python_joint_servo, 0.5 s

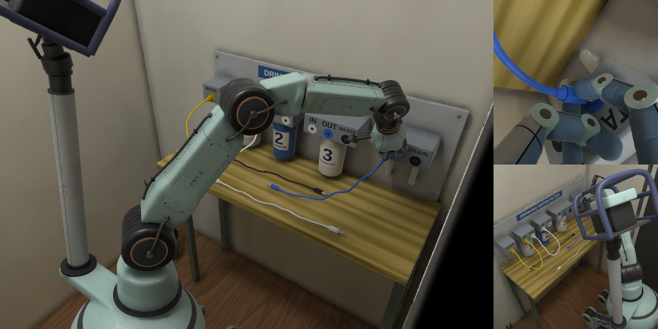R joints 40 27 66 30 58 -51, 567 -352 198, 47 1 -88, 88 2 47, 19, tips 0 28 102, 11 1 142, -12 2 143. Torso joints 114. Base. Camera -407 -548 821, 66 47 -58, 57 -82 -1
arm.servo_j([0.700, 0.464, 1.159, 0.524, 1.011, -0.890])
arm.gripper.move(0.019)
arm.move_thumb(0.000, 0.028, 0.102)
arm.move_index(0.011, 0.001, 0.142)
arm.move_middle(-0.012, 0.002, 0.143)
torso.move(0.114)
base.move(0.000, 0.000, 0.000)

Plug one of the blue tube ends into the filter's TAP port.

arm.servo_j([0.692, 0.484, 1.124, 0.516, 1.020, -0.873])
arm.gripper.move(0.004)
arm.move_index(-0.002, 0.001, 0.136)
arm.move_middle(0.002, 0.000, 0.135)
